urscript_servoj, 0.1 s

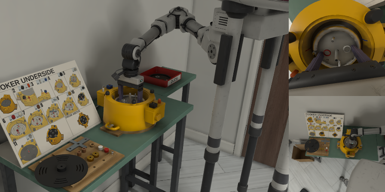R joints 21 102 -102 128 -88 73 0, 522 247 863, 0 0 -100, 96 27 0, 90. Torso joints 641. Base. Camera -461 1044 1447, 68 -61 -41, -65 -76 4
servoj([0.3638, 1.7835, -1.7818, 2.2391, -1.5286, 1.2772, -0.0024])
rq_move(46)
set_torso([0.641])
set_base([0.000, 0.000, 0.0000])

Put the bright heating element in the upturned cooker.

servoj([0.3747, 1.8201, -1.7007, 2.2431, -1.4511, 1.3180, -0.0253])
rq_move(139)
set_base([0.000, 0.000, -0.0001])
